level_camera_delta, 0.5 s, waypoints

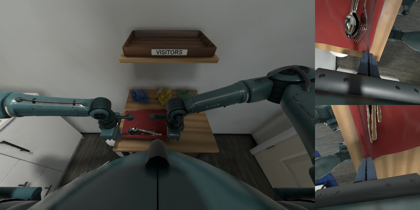R 63 484 233, -1 100 1, 1 -1 100, 2. L -189 482 231, 1 100 0, 0 0 -100, 2. Base. Head 0 48. Camera 536, 0 74 67, 100 0 0

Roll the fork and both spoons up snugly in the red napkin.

R500486524505500500501 L500486525504500500501 B500500500 E501500
